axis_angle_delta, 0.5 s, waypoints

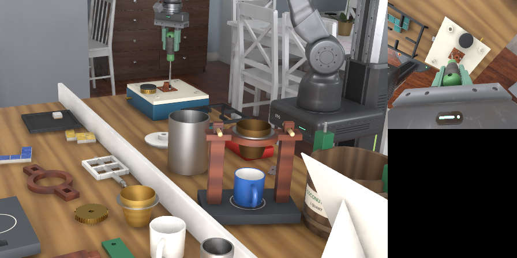R 443 -354 1011, 0 -1 -100, 58 -82 0, 33. Base. Camera 1314 1323 1403, -47 -81 -34, -87 49 4

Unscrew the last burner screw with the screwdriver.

position: -0.1 0.0 -0.3; rotation: 0.01 0.00 1.00 36.9; gripper: 2.3
base: 0.0 0.0 0.0
